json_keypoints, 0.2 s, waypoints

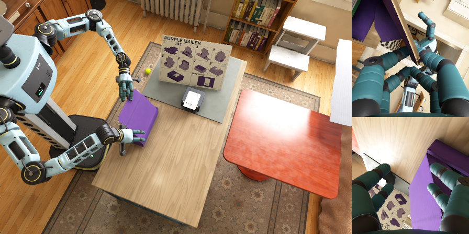R 583 -150 977, 45 33 -83, -86 -8 -50, 58, tips 18 -37 131, 19 37 131, -19 37 131, -19 -37 131. L 494 31 1029, 28 -93 -22, 45 -8 89, 0, tips 19 6 130, 19 -7 130, -19 -5 130, -19 4 130. Base. Camera 787 -531 2094, -2 43 -90, 99 15 5
{"right": {"points": [529.0, -189.7, 1075.7, 616.8, -146.6, 996.1, 550.1, -152.6, 957.0], "thumb": [18.4, -37.0, 131.1], "index": [18.6, 36.8, 130.9], "middle": [-18.6, 36.7, 131.3], "ring": [-18.6, -36.6, 131.1]}, "left": {"points": [460.0, 142.8, 1055.9, 498.0, 29.9, 1038.0, 489.1, 31.5, 1020.2], "thumb": [19.4, 6.2, 130.4], "index": [18.6, -6.8, 130.4], "middle": [-18.6, -5.1, 129.9], "ring": [-18.6, 4.1, 130.3]}, "base": [0.0, 0.0, 0.000]}

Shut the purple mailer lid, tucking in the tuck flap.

{"right": {"points": [576.4, -171.9, 1029.0, 639.9, -75.9, 977.5, 612.9, -120.0, 920.1], "thumb": [18.4, -37.1, 131.1], "index": [18.6, 37.0, 130.9], "middle": [-18.6, 35.9, 130.8], "ring": [-18.6, -36.8, 131.1]}, "left": {"points": [460.9, 142.6, 1056.8, 498.7, 29.8, 1038.5, 489.7, 31.4, 1020.7], "thumb": [18.7, -19.3, 113.7], "index": [18.6, 31.3, 100.2], "middle": [-18.6, 29.9, 100.8], "ring": [-18.6, -32.2, 99.8]}}
